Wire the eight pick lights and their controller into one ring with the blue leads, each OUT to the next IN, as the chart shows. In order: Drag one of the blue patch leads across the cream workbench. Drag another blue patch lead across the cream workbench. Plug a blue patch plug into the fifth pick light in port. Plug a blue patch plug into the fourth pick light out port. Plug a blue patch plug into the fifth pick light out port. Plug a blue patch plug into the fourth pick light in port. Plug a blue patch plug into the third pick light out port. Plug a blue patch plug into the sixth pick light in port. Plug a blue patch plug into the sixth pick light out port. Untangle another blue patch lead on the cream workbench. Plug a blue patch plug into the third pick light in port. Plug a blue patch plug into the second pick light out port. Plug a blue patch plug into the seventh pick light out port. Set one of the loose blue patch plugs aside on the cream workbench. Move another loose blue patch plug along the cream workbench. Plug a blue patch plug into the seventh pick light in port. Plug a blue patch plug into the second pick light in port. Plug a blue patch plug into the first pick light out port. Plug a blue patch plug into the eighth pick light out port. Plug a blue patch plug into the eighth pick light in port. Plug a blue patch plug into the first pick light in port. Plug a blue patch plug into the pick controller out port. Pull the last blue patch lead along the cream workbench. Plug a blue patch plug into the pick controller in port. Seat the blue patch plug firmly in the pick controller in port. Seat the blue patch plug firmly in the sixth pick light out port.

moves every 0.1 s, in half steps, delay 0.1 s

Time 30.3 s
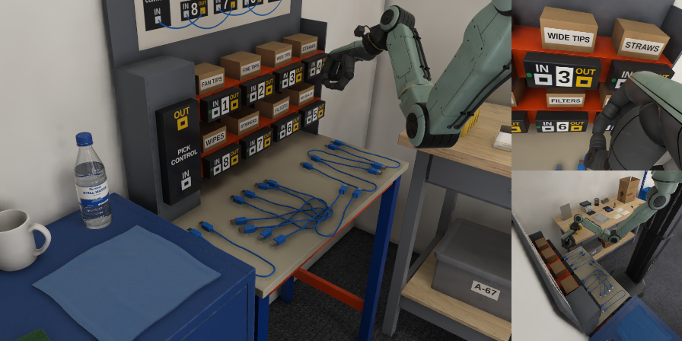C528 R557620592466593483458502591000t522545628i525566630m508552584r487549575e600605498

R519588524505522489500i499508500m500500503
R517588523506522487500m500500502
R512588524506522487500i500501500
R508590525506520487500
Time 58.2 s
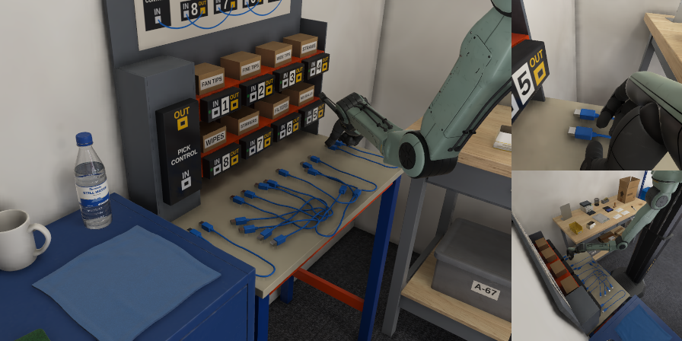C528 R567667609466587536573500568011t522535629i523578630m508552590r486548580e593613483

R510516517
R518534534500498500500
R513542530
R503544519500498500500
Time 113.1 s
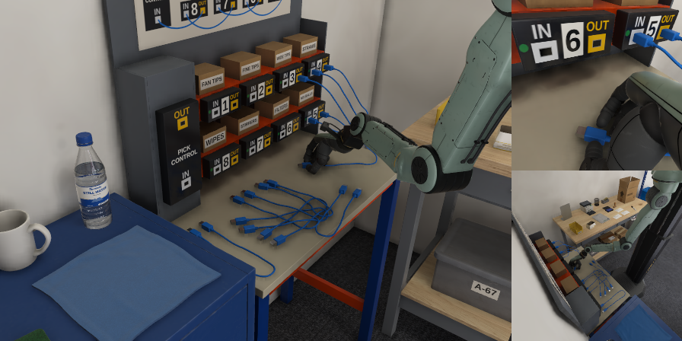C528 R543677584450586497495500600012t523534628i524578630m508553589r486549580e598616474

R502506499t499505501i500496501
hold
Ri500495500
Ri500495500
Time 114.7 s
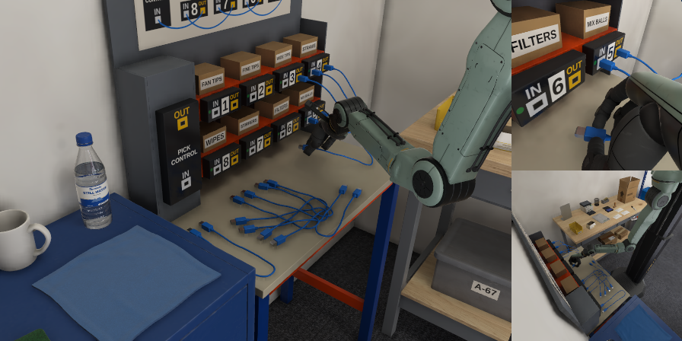C528 R542661582454586520541500591002t521540628i525570631m508553580r486550571e596619464

R479474484501532498500
R476476488498532499500t504519490m500501497r500501497
R471478492498530499500
R465488505500520500500
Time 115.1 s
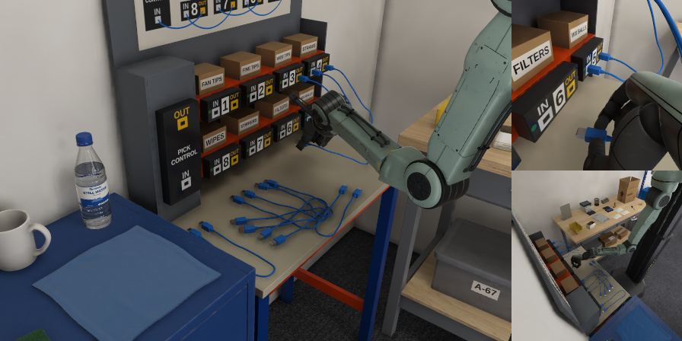C528 R537655580460586531562500579002t521540628i524570631m508553577r486551568e590618466

R464498519500508500500
R477502515498502499500t504518491i504482489r500501500
Rt503515493i503485491m500500499
R500500500t503514493
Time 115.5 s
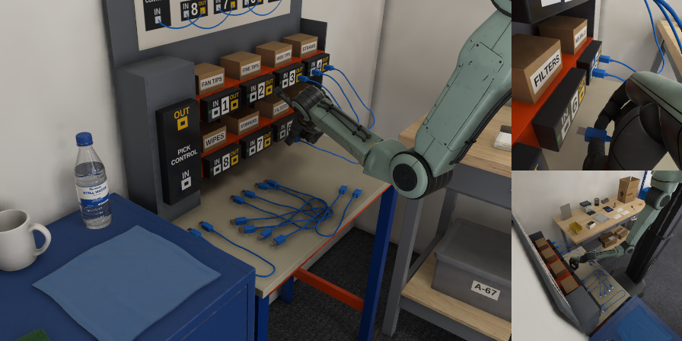C528 R531654583463587534567500574002t522540629i524570631m508554576r486552567e586616470

Rt502510495i502489494m500501499r500500499
Rt503509496i502490495
hold
Rt502509496r500500501
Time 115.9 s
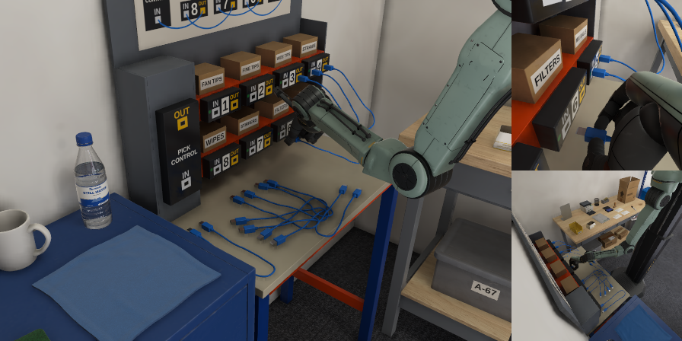C528 R532654582463587533567500574003t522540629i524569631m508555575r486552566e586616470

hold
hold
hold
hold
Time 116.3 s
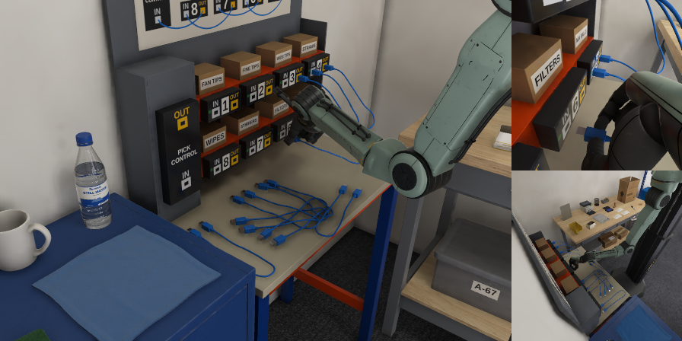C528 R531654583463587533567500574003t523540628i524569631m508555575r486552567e586616470

hold
hold
R498498501501502496500
R495498505503504495500
R492496506503504495500
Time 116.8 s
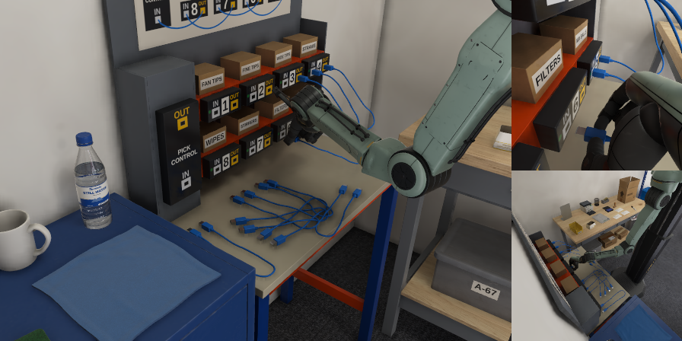C528 R531654583465587535568498573003t523540628i524569631m508555575r486552567e585615470

R492496506503504495500
R492498508503502495500
R492500508
R490500508
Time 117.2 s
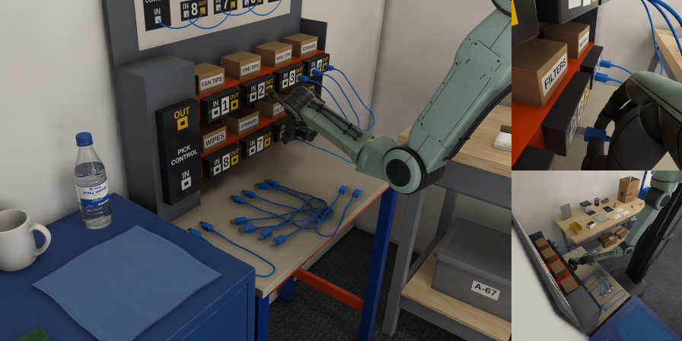C528 R529653585468587537569494572003t523540628i524569631m508555575r486552567e583614472

R492500506500502500500
R495498503
Rt501511495i502488493m500499501
Rt502513494i503486492
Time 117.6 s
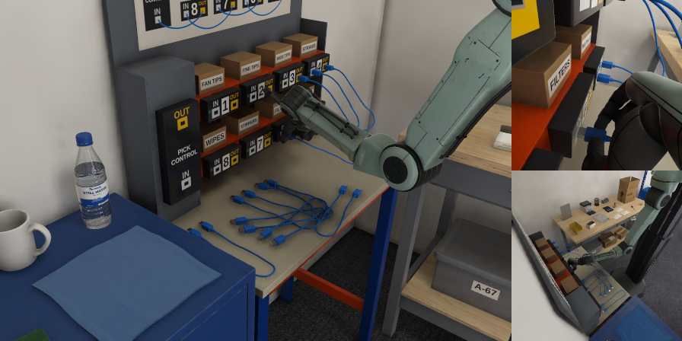C528 R528653585469587538570494572003t522540628i524569631m508555575r486552567e582614473

Rt502515493i503485491
Rt503517492i504483490
Rt503519491i504481488
R498502501t503518492i504482489
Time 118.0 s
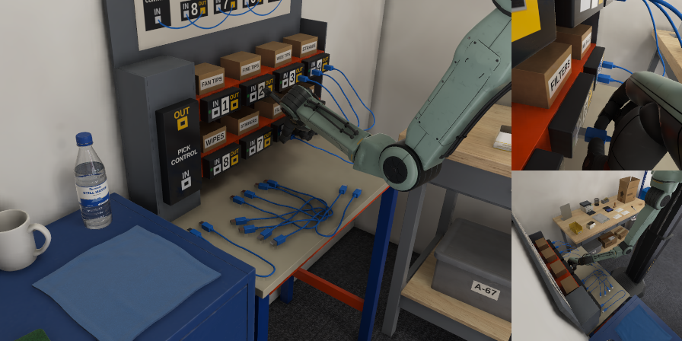C528 R528653586469587538570494572002t522540628i524569631m508554576r486552567e582614473

R495502505499500502500t503520490i504480487
R490500508501500504500
R487500509500500506500
R485500509500500506500
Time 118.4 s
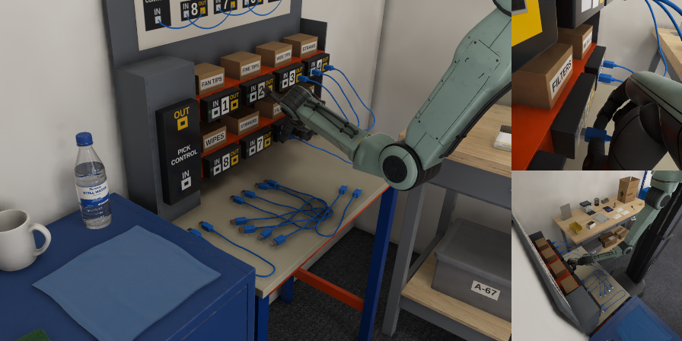C528 R527653586466586538570496571002t521540628i526570631m508554576r486552567e581614474

R483500510501502504500
R482500512501502504500
R480500513500500506500
R480500513500500506500
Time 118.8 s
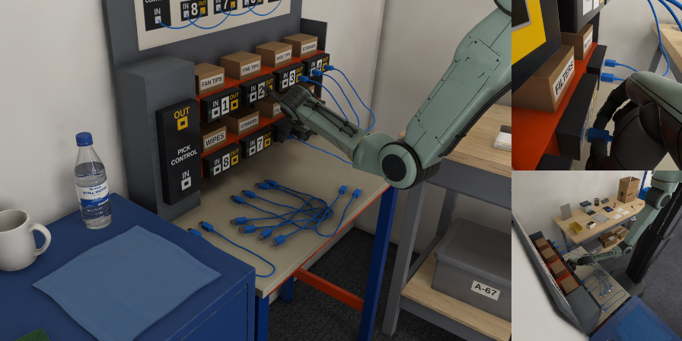C528 R526653588463585539571499571001t519541627i526570631m508554576r486552567e581613475

hold
R485500509
hold
hold
R491500504t503510496i501489494
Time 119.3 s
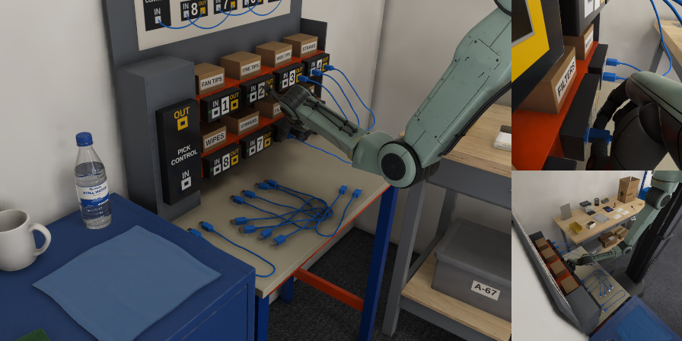C528 R525653588462584539571499570001t518541627i526570631m508554576r486552567e581613475

R496500501t501500500i500499500
R496500501t500499500i500501500
R498498499
R503478495t500499500i500501500
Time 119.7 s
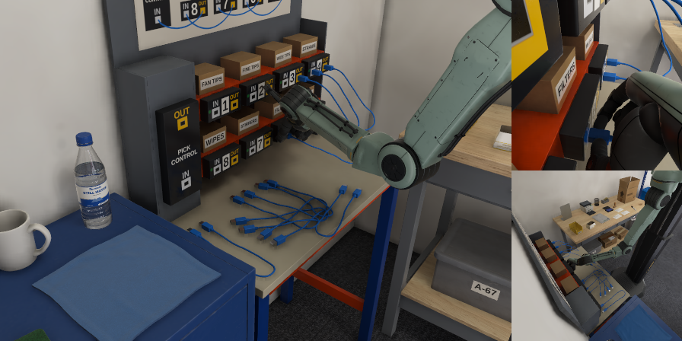C528 R525653588462584539571499571003t518540628i525571632m508554576r486552567e581613474

R510458486t500498500
R502458459t500495500i500504499m500500501r500500501
R491468433t502494501i499507499m500499506r500498505
R482486419498494499500t503496501i498506499m500498509r500497508
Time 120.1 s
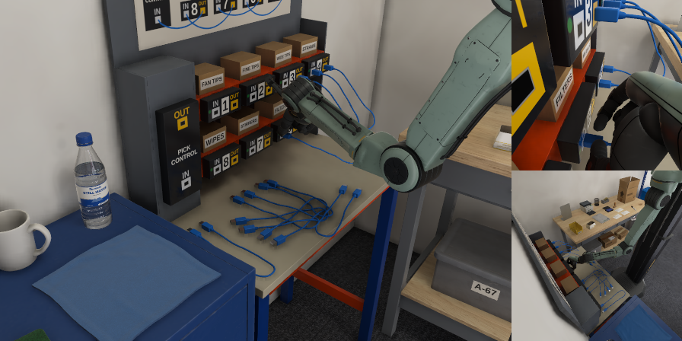C528 R526645581462584539571499571008t518537628i525574631m508554576r486552568e583615469

R479502416498488499500t503499501m500498509r500497508
R485512432499478498500m500500507r500499506
R493518448499468498500t502501500m499501505r500500504
R499524456496464499500t501500500r500500503
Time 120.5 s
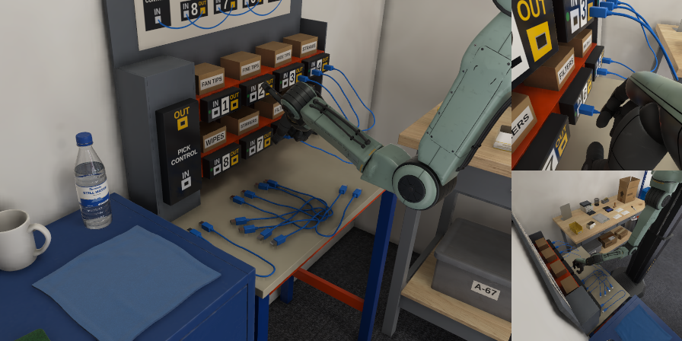C528 R521645565459585533561499579011t521534629i523578631m508552587r486549577e590619459

R499528458498464499500
R497534458499464498500m500500501
R497542456499464498500
R499552458498466499500
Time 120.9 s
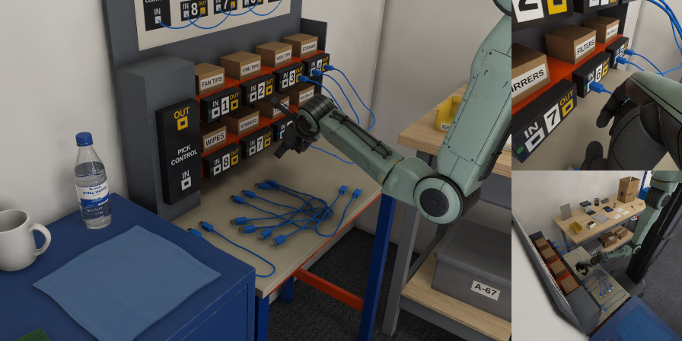C528 R521653555453586520537499593012t522535629i523579631m508552589r486548579e598621451

R500560463498470499500
R498560475498480499500
R499552489
R501530498500498500500
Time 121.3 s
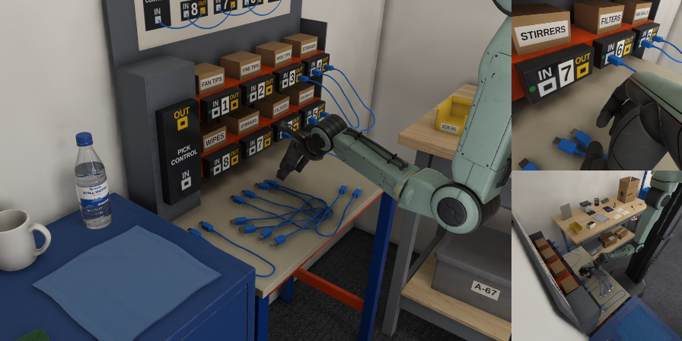C528 R520665548451587510520500598012t522535629i523579631m508552589r486548579e603621447

R502510499
hold
R500498500
hold
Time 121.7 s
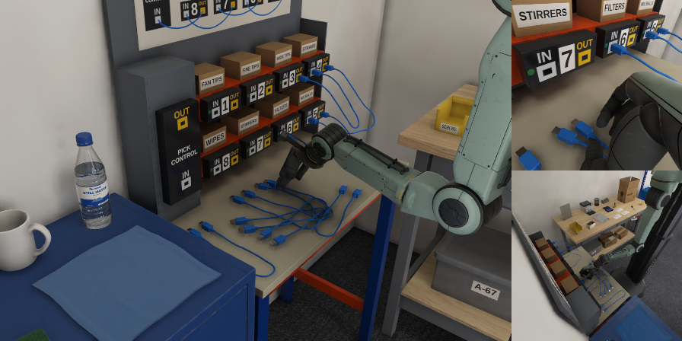C528 R520668547451587509519500598012t522535629i523579631m508552589r486548579e603621447

hold
R490512516500506500500
R480526528500512500500
R478534529500512500500
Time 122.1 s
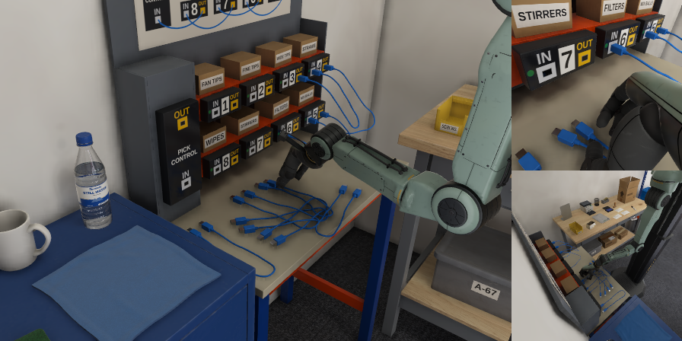C528 R519669550451587511522500598012t522535629i523579631m508552589r486548579e600621450

R481536524500510500500
R491532512
R499526502
R502514499
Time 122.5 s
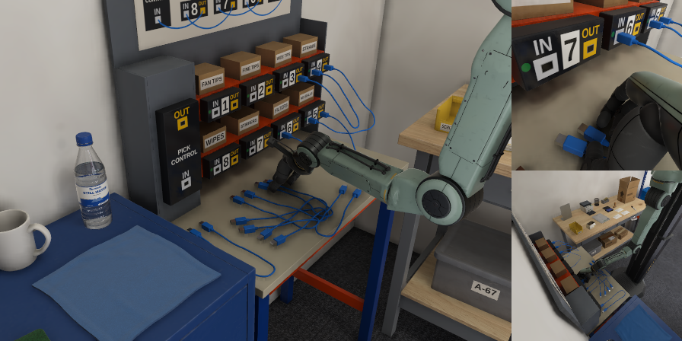C528 R515677554452587513527500596011t523535628i523579631m508552589r486549579e597620453

R502510501
hold
Rt498499502
Rt498500502i500498500
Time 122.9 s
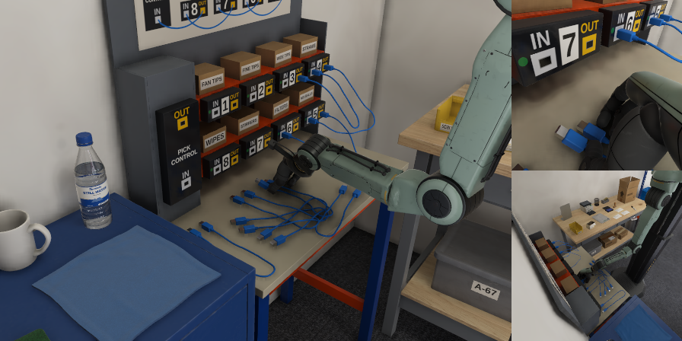C528 R516677554451586514527500596011t524535627i523579631m508552589r486548579e597620453

Rt498504501i500495500
R502510499t499504501
Ri501495500
Rt499498501i501495500
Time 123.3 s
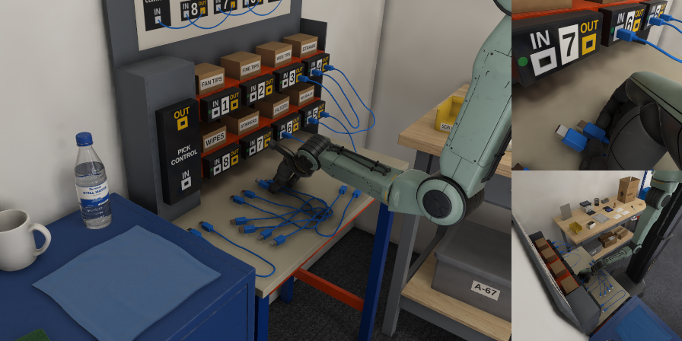C528 R516677554451586514527500596006t524537628i524574631m508552589r486548579e597620453

Rt498497501i501495500
Ri500497500
Rt499506498i501493496m500500499r500500499
Rt499514495i502487492m500500496r500500496
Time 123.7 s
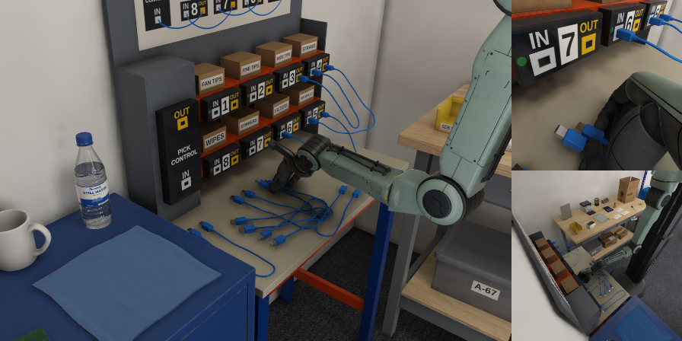C528 R516677554451586514528500596006t524536627i524570631m508552589r486549579e597620453

Rt500520492i503483489
R502504501501502498500m500500496r500500496
R510490501501504498500i503483490m500500496r500500497
R521474499500508500500t501518493r500500497
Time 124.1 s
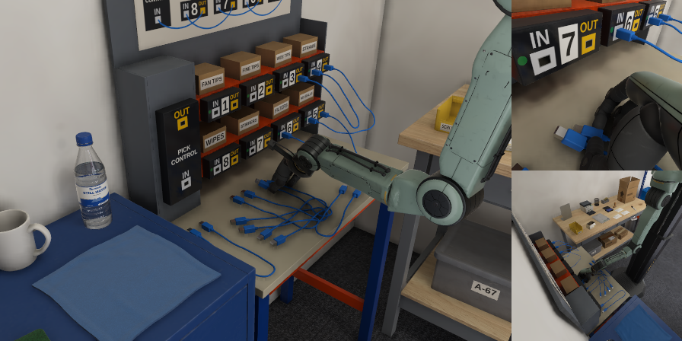C528 R517676554452587514529500596001t523540627i528569630m508552584r486549574e597620453

R540464504500516500500t502518492i500482489m500500496r500501497
R557466511500524500500i502481488m500500496r500501497
R565468513500526500500
R567470513500524500500m500500497r500501497
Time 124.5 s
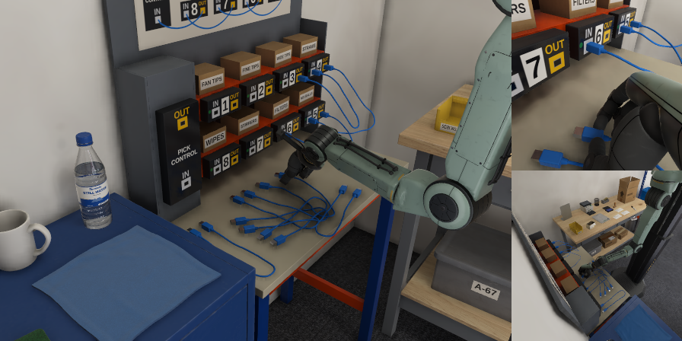C528 R528669556455587522544500590002t521540627i524570631m508553579r486550571e600621450

R557476513500520500500m500501497r500501497
R541482511501514498500
R521490506m500501498r500501498
Rt503516493i504482489r500501499
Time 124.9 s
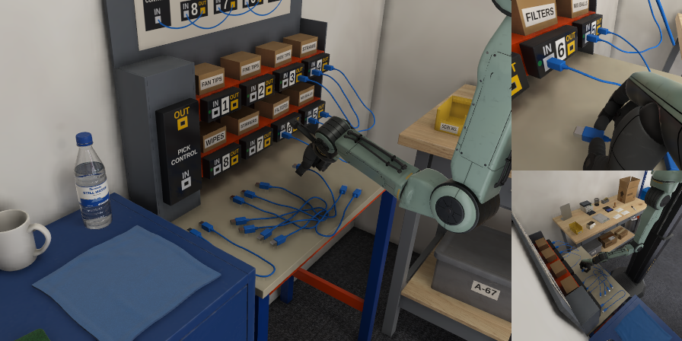C528 R538665558457587526553500585002t521540628i524570632m508554576r486551568e602621448

R500500500t503512495i503486492m500501498r500502499
Rt502508497i502490494r500501499
R500496500500502500500
R500478506500504500500
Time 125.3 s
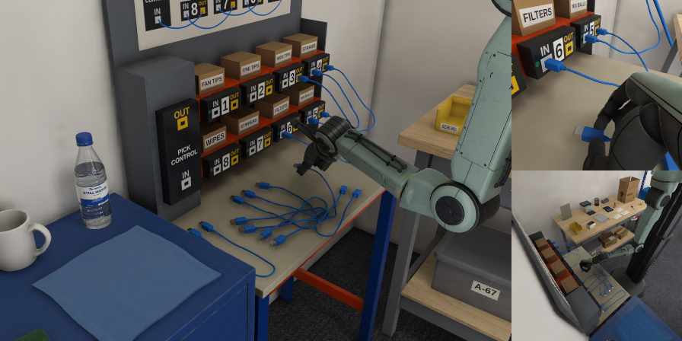C528 R538664558458587527554500584003t521540628i524570632m508555574r486552567e602621448

R502456517500506500500m500500501
R506438533500508500500
R509430546500510500500
R515442562500510500500r500500501
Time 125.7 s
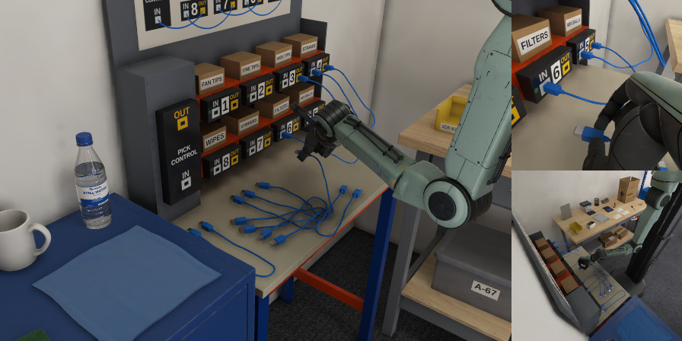C528 R539652565459586529559500581003t521540628i524570631m508555575r486552566e598620454

R521460578500510500500
R527484586501510498500t501508497
R527502588501508498500t501509496i502489494
R520520582t502511496i503487493
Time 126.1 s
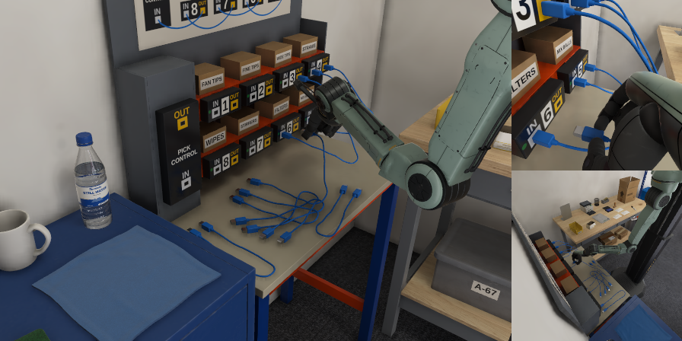C528 R544648583462587532564500577003t521540628i524570631m508555575r486552567e592618467

R508532570500502500500t502514494i503485491
R491530551t502515493i503483490
R479522532t503517492i503481489
R484512512t503519491i504480487
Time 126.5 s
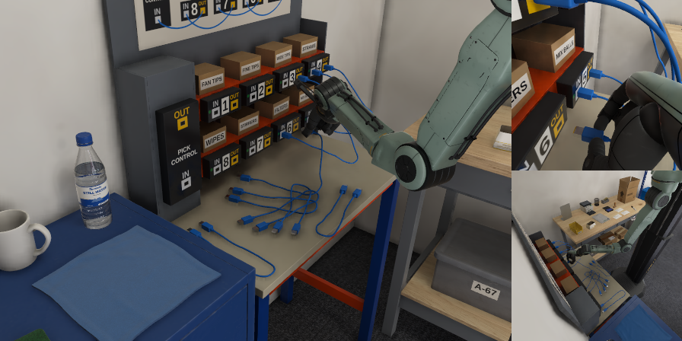C528 R544654596462587531565501576002t522540628i527569632m508555575r486552567e589614476

R493504502
Rt503518492i502482488
R501500498t503513494i502485491m500500499r500500499
Rt503509497i502489494
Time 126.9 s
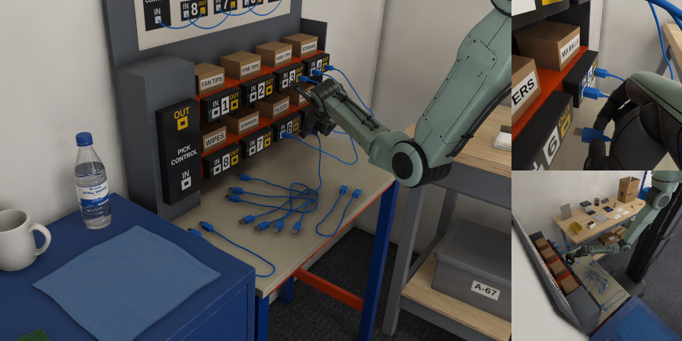C528 R543654596462587532565500576003t520540628i525569632m508555575r486552567e588614476

hold
hold
Ri501490494m500500501r500500501
hold
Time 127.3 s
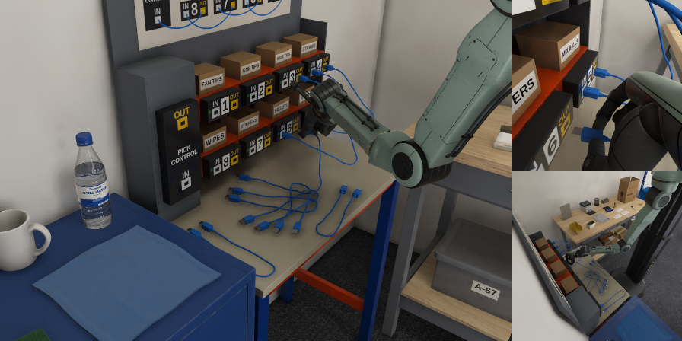C528 R543654596462587532565500576003t522540628i526569632m508555575r486552567e588614476

hold
hold
hold
hold
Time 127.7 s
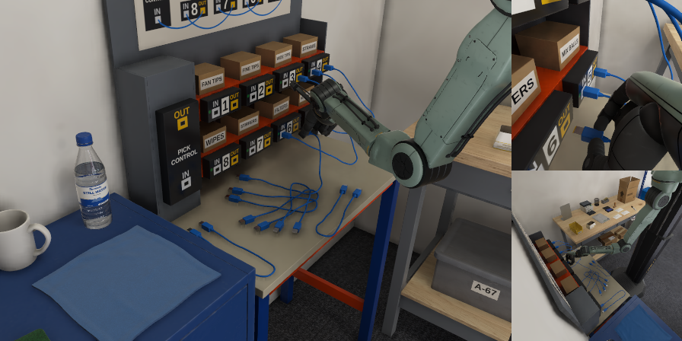C528 R543654596462587532565500576003t522539628i524569632m508555575r486552567e588614476

hold
hold
R494496507502500499500
R491492512505500497500
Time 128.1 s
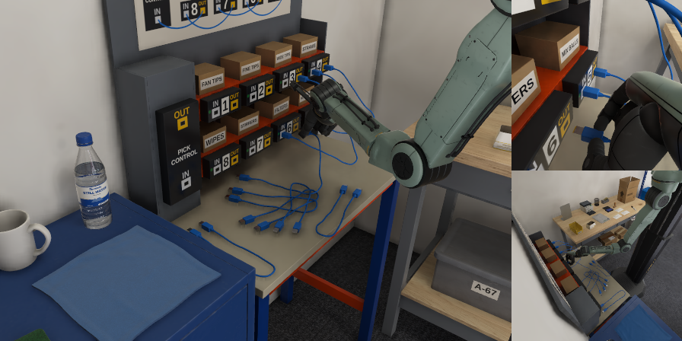C528 R542654596462587533565499576003t522539628i524569632m508555575r486552567e588614477

R489492511
R490496508502500499500
R492498508
R492500506t500509496
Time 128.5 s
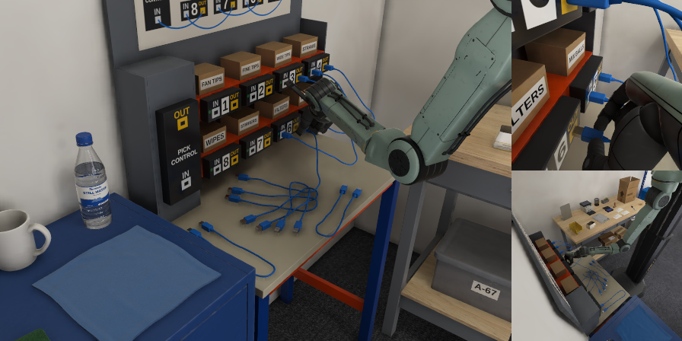C528 R540653599463587534565497576003t522539628i524569632m508555575r486552567e586613479

hold
Rt501511495i502488492
Rt502513494i503486491
R498500501t502515493i503484490
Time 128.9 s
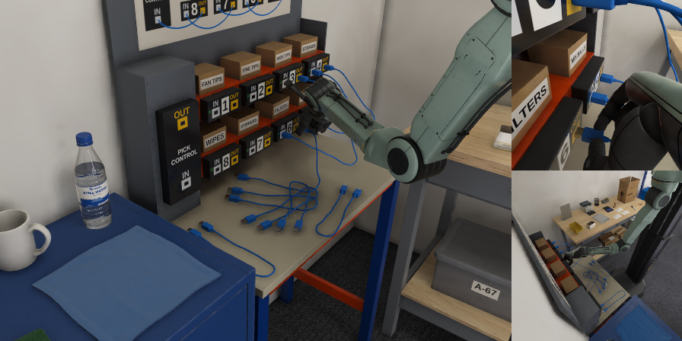C528 R540653599463586534565497576003t521540628i524569632m508555575r486552567e586613479

Rt503518492i504481488
R493500502499502502500t502519491i502480487
R489498503499504502500
R488500505499504502500t504518491
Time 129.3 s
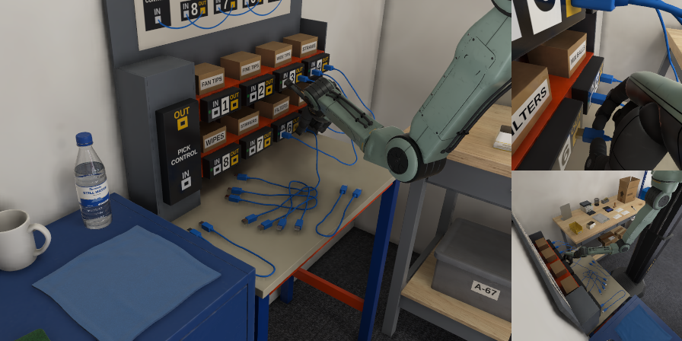C528 R540653599463586535566498575002t519541628i526570632m508555575r486552567e585612480

R486502507499504504500
R486502507
R486500507498502501500
R483500508497504503500
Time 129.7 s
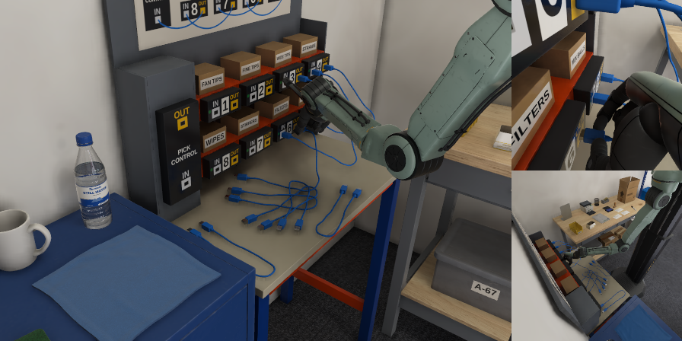C528 R539653600463586535568500573002t518541627i525570632m508555575r486552567e584612481

R481500509499504504500
R479500511499504502500
R479500511499504502500
hold
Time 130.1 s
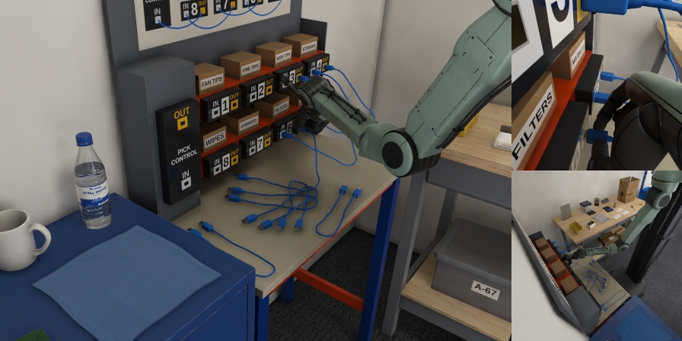C528 R537653601462585536571502570002t517541627i525570632m508555575r486552567e583610483

hold
R488500505t508518491
hold
Rt506514494i502484490
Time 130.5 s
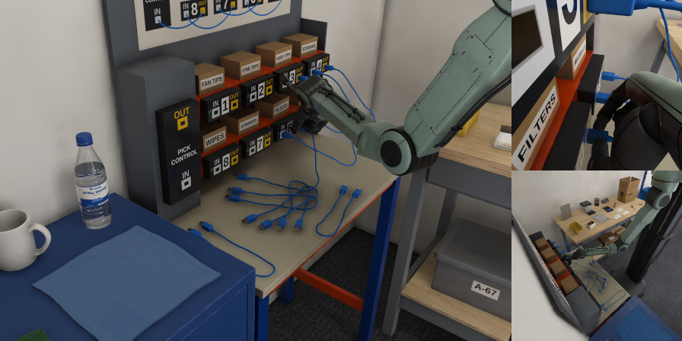C528 R537653601462585536571502570002t517541627i525570632m508555575r486552567e582610483

R491500502t502505498i500494497
R494498500t499500500i499500500
R496498501t499499500i497501500
R498496499t500498500i499501500
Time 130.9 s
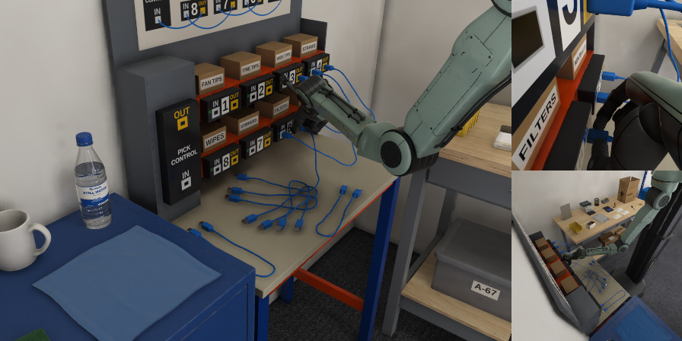C528 R536653601462585536571502570003t516540627i525571632m508555575r486552567e583611482

R505480495i500501500
R509460488t500497500i500502499
R503458464t501493501i499507499m500499504r500498503
R493466440t504494501i499507499m500499507r500497507
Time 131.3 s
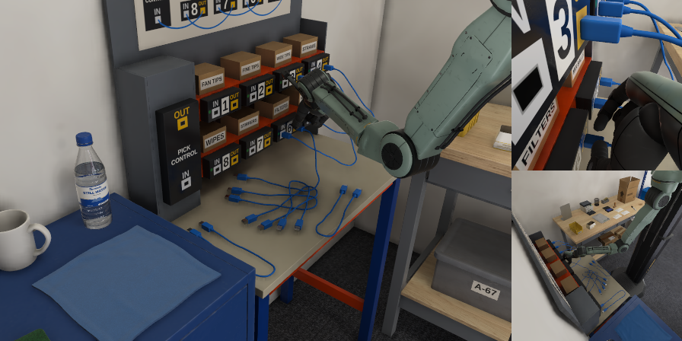C528 R537646597462585536571502571008t517537627i525574632m508554576r486552568e584612480

R484484419t504497501m500500507r500497508
R481498408498498499500t504501500i499501499m500500507r500498508
R492508405497496497500t502502500m500500506r500499505
R505514404495496495500m500499505r500500504
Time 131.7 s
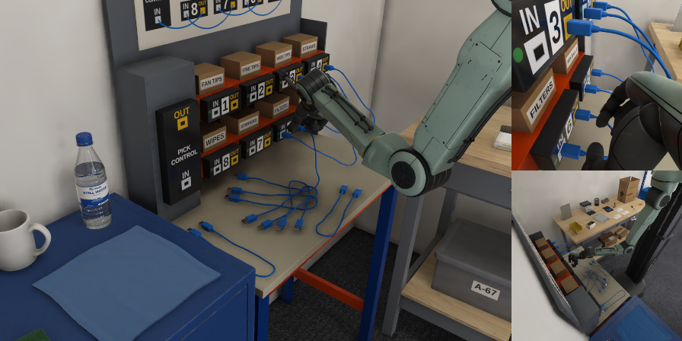C528 R534644578462586535570502571012t522534628i523578631m508553586r486548578e588617467

R511514402493496494500m500499504
R513512402494494492500m500500502
R511510402494494492500m500500501
R511510402494494492500m500500501
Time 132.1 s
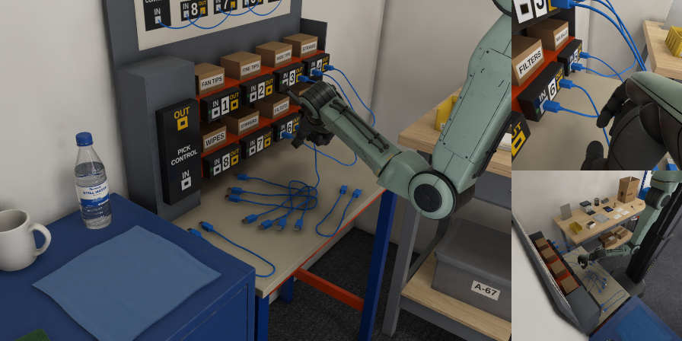C528 R537646556465589531568501574011t522535628i523578631m508553589r486549580e596620454

R513510402494494492500
R513510402493494494500
R513514404493494494500
R513518404494496492500
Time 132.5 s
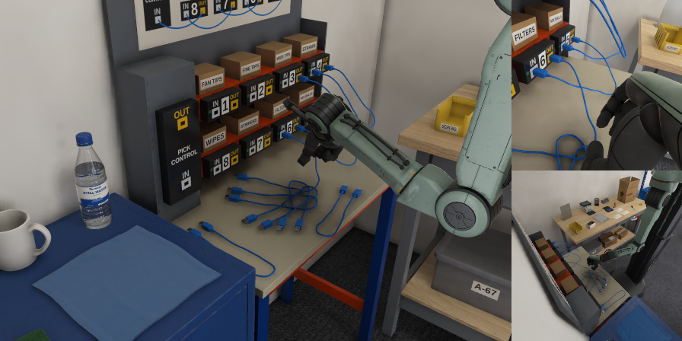C528 R540648535469591526565500576011t522535628i523578631m508552590r486549580e606621443

R510524406494496492500
R511528412493494494500
R511528428495494497500
R507522450497496497500
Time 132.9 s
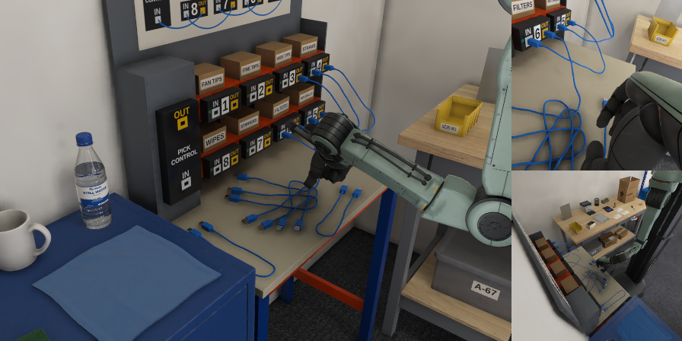C528 R542654516472593523562500578011t522535628i523578631m508552590r486549580e617621438

R503512474497498497500
hold
R500502500
hold
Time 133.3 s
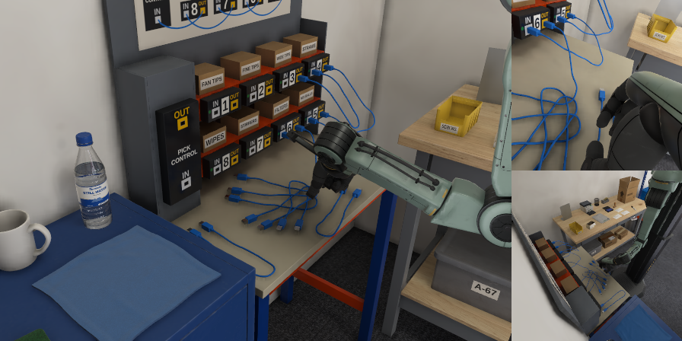C528 R542655512473594521562500579011t522535628i523578631m508552590r486549580e618620438

hold
hold
R498490514500490500500t500502501i500497500
R496482530500480500500t501504499i501496498m500500499r500500499
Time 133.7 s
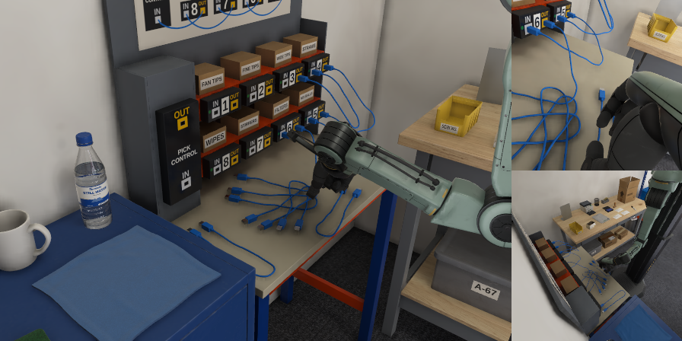C528 R542654513473594520559500581011t522535628i523578631m508552590r486549580e618620437

R496478540500472500500t500501500i500499500m501500500r500499500
R494476548500466500500t500501499i500498499m500500499r500499500
R494480552500464500500t501505498i501494498m500500497r500500498
R492484554501462498500t500500501i500499501m499500500r500501500
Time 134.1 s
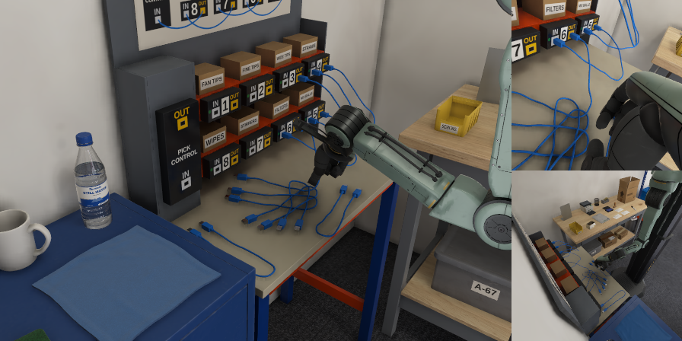C528 R541650523469594512538501593006t522538628i524574629m508552588r486548579e616621436

R493490552502462499500t500503499i500497499m500500499r500501499
R493494552502464501500t499497502i499503502m500500502r500500502
R493496552502464501500t500498501
R492498554502462501500
